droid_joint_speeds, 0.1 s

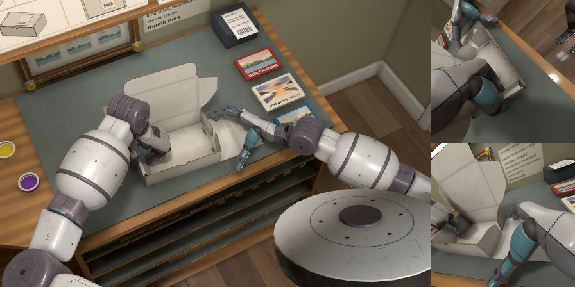R joints 39 45 -31 111 53 -33 58, 684 -111 848, 9 81 -58, 100 -9 3, 119, tips 22 -37 138, 30 151 138, 6 151 139. L joints 87 37 -68 95 73 -83 -46, 723 130 870, 15 40 -91, 8 91 41, 13, tips 23 -35 153, 23 -83 154, 9 -54 89. Torso joints 464. Base. Camera -50 345 2261, 45 -26 -85, -46 -89 3

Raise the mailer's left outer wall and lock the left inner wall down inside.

[0.00, 0.00, 0.00, -0.01, 0.01, 0.00, 0.00, 0.00, 0.000, 0.000, 0.000, 0.000, 0.000, 0.000, 0.000, 0.010, 0.000, -0.03, 0.02, 0.03, 0.01, 0.01, 0.07, -0.03, 1.00, 0.000, 0.000, 0.000, 0.000, 0.000, 0.000, 0.000, 0.000, 0.000, 0.000, 0.000, 0.000, 0.00]
